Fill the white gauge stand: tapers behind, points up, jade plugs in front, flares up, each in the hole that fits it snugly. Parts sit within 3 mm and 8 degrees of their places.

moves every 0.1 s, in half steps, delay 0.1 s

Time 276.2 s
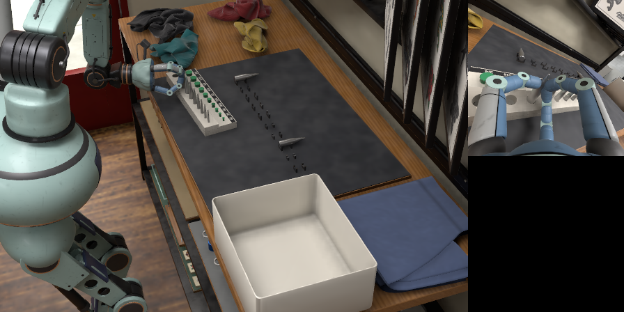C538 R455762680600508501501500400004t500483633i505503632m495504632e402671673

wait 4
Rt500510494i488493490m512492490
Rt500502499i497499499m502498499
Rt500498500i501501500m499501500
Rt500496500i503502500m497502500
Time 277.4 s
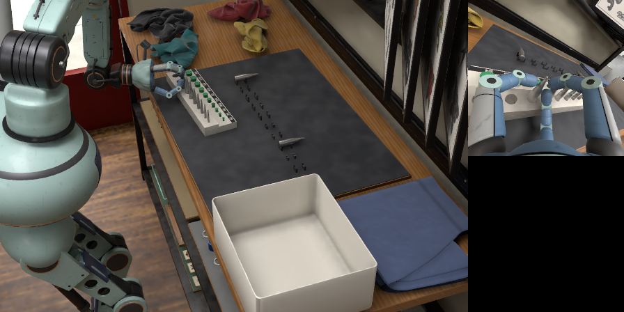C538 R455762680600508501501500400028t500473633i518510633m485510631e402671673

Rm493503501
R500500500m492502502
R500498500m491502502
R500494500
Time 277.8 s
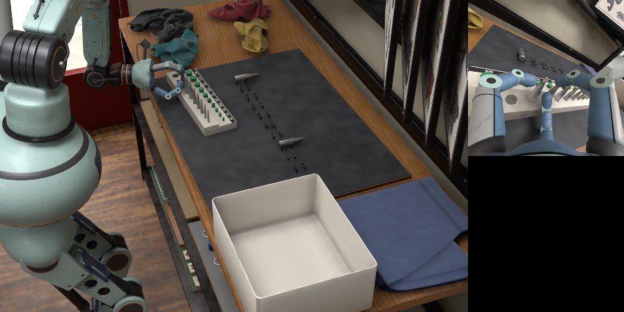C538 R455762680600508501501500400031t500476633i521512633m482512631e402670673

R501490498m492502503
R501484498
R496480499m498501501
R486478498499498502500m503499499
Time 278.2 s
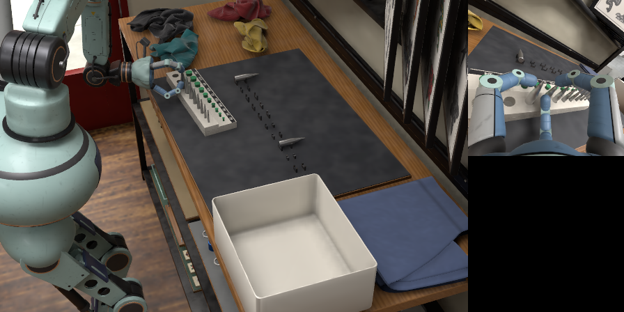C538 R455759680600508501501500400035t500476633i521512633m475513634e401667673

R480478490498496508500m504499499
R483474479498494516500m504499499
R492474469498492524500
R502476461495494532500
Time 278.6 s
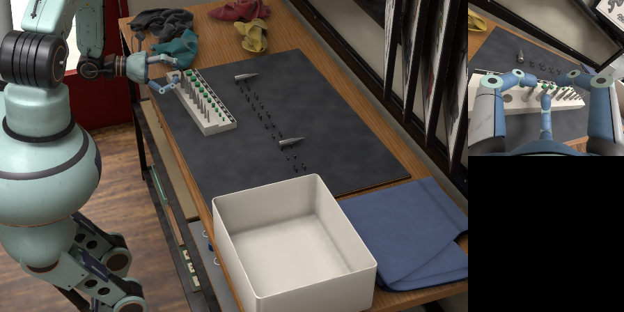C538 R451753676598519506506499400033t500476633i521512633m479512633e400655669

R510480455492494535500
R517482455492496537500
R521484454492498537500
R527486454492498537500
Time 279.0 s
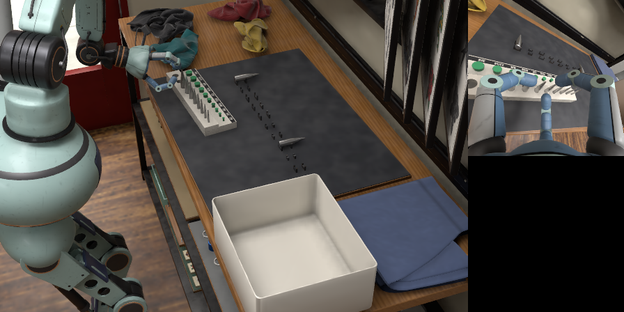C538 R454750667590542507510496401033t500476633i521512633m479512633e407635656

R532490453492496537500
R536492452491496539500
R543494449492496537500
R552496448494496538500
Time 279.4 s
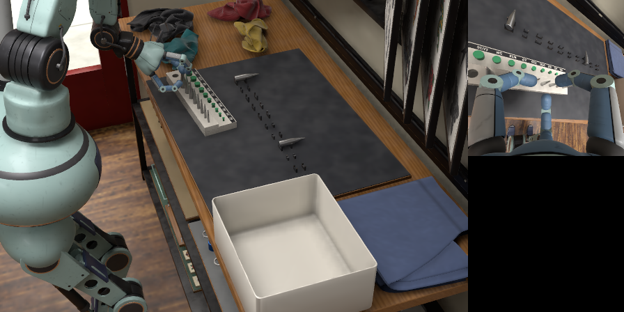C538 R462749655573569506515493401033t500476633i521512633m479512633e418620637

R557498445496494538500
R563500443498492539500
R570506442498490537500
R578512442501488535500
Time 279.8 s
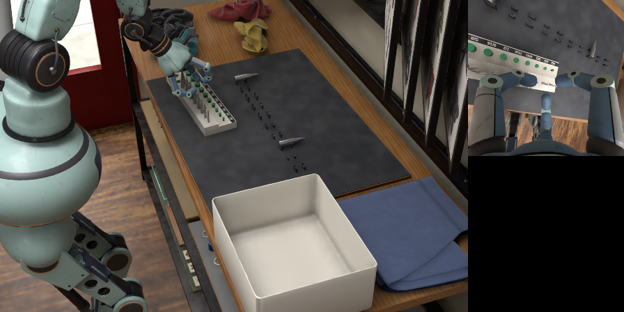C538 R473750645553584507522495403033t500476633i521512633m479512633e427613618

R585516440505488535500
R589520441509488534500
R593524447512486532500
R599528450513486528500
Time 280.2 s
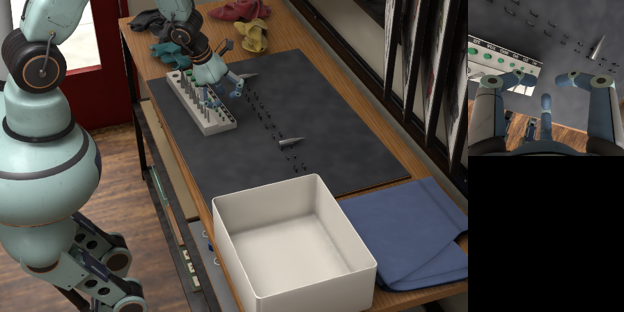C538 R494755631525595517533508406033t500476633i521512633m479512633e441618605

R596530458510486525500
R595532462499488527500
R592534467489490524500
R588536474479492517500
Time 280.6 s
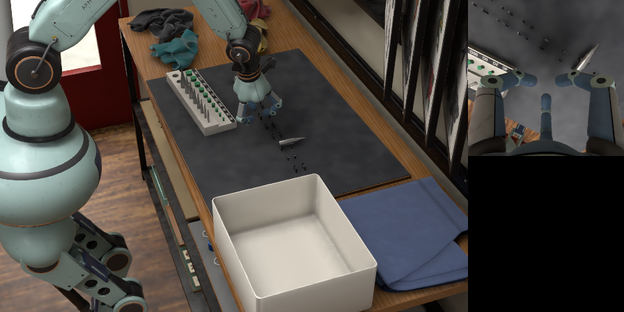C538 R514762622504598519539516409033t500476633i521512633m479512633e457633600

R578534480472494511500
R563528488474496503500
R547522496479498501500
R522514504
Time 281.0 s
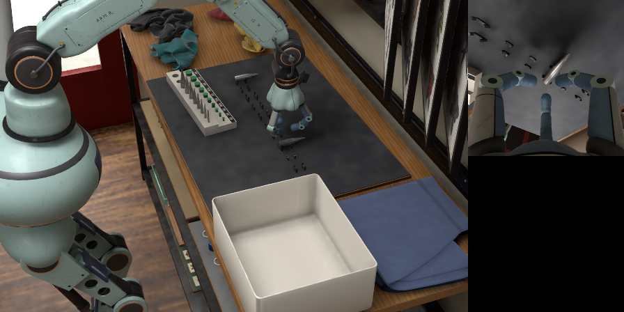C538 R528768618498600501541501409033t500476633i521512633m479512633e466649603

R505510504
hold
hold
hold
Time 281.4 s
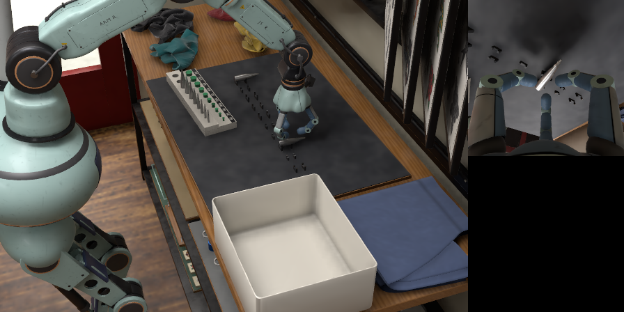C538 R529770619498600499541500409033t500476633i521512633m479512633e466650604

hold
hold
R518512496500496500500
R533524492500494500500
R527532491
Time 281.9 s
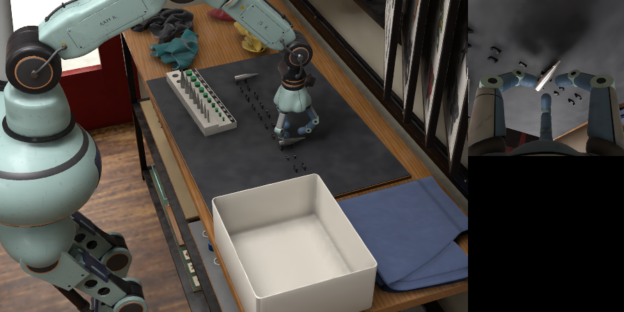C538 R532772618498600499544500410033t500476633i521512633m479512633e468654603

R514532495
R504524499
R502512501
hold
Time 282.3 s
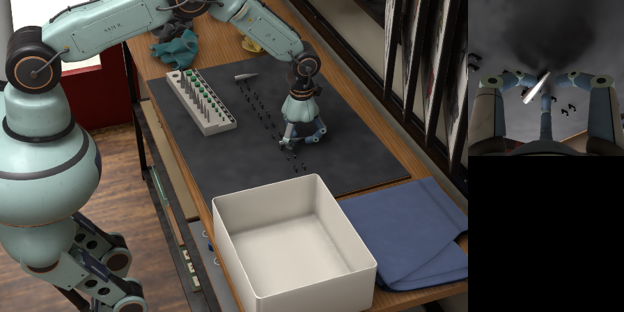C538 R534777617498600499544500410033t500476633i521512633m479512633e470659603

hold
Rt500504500i496497500m504497500
hold
Rt500504500i496497500m505497500
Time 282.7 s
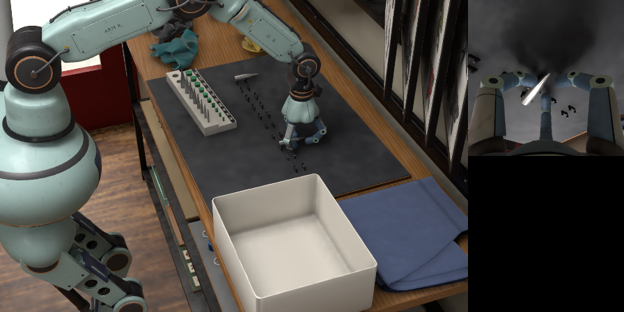C538 R534777617498600499544500410025t500479633i518510633m482510633e470659603

Rt500504500i495498500m505497500
Ri495498500m505498500
Rt500498500i495498500m505497500
Ri496497500m505497500
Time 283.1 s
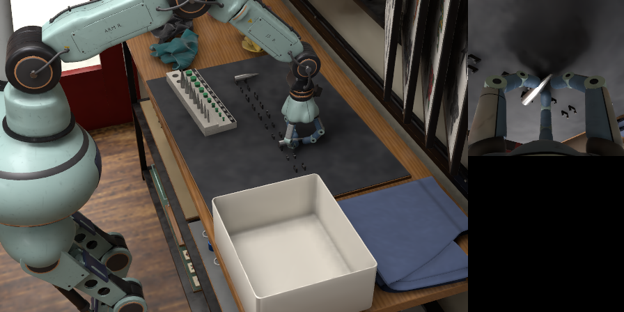C538 R534777617498600499544500410017t500480633i512508633m488507633e470659603

Ri496497500m505497500
Ri496497500m505497500
Ri495497500m505497500
Ri495497500m505497500
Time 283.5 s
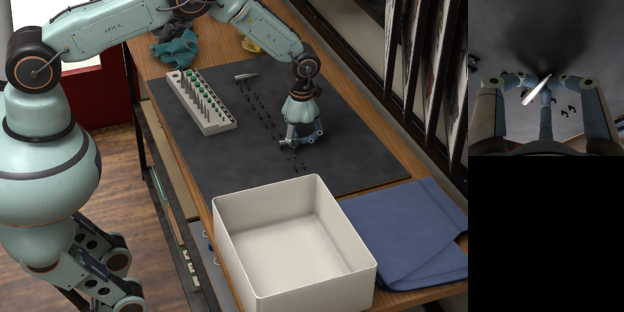C538 R534777617498600499544500410010t500478633i508505633m493504633e470659603

Ri495497499m504498499
Rt500509496i492496493m508495493
Rt500508496i493497493m507496493
Rt500507498i495498496m506497495
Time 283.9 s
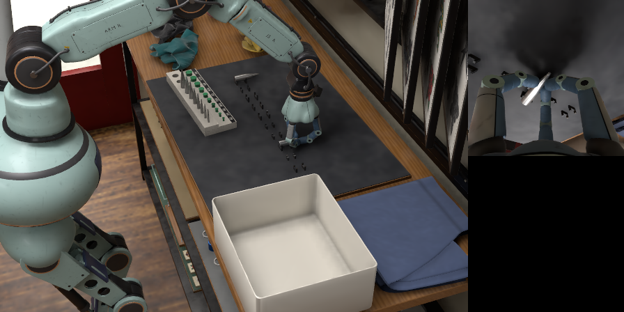C538 R534777617498600499544500410006t500480633i506503632m494503633e470659603

Rt500507497i494497496m506496495
Rm507496495
Rt500507496i493496495m508495494
Rt500508496i492496494m509495493
Rm509494493
Rt500509495i491495493m510494492
Ri490494492m511493491
Rt500510495
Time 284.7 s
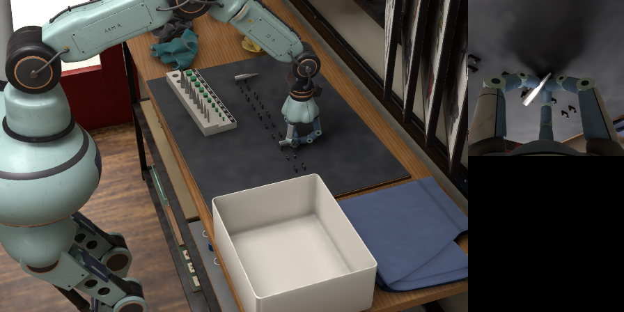C538 R534777617498600499544500410006t500481633i506503632m495504633e470659603

Rt500510494i489494491m512493490
Rt500511493i488493490m512492489
Rm513492489
Rt500512493i487493489m514491488
R498500501500498500500t500512492i487492488m514491487
R497496503t500513492i486492488m515491487
R491482504i485491487m515490486
R482468504504500499500t500514491i485491486m516490485
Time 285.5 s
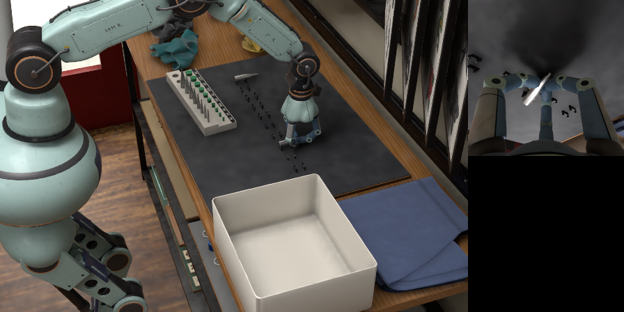C538 R533775618499600500544500410005t500481633i506503632m495504633e469657603

R464456505511502499500i484491486
R440450506515502498500t500514490i483491485m516489484
R422446514519502493500t500515490i483490484m517489483
R411446521520504489500i482490483
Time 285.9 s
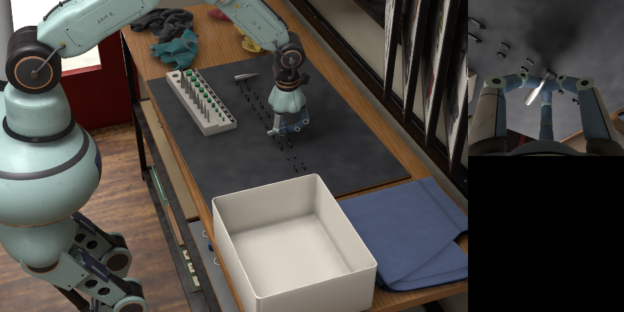C538 R522766620502600510543508410005t500482633i506503632m496504633e462640601

R408448527516504486500t500516489m518488482
R407452530511504482500i481489482m518488481
R409456535504506478500t500516488i481489481m519488480
R408458541501508475500t500517488i480489481
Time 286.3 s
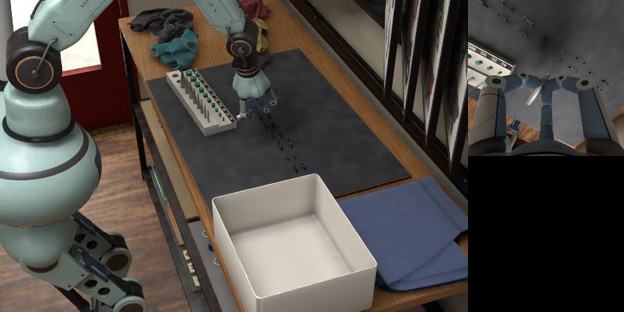C538 R499754628520596517541508409005t500482633i506503632m496504633e445621602

R409462546501508475500
R411466546499508475500
R412470550502508471500
R413472559507508469500
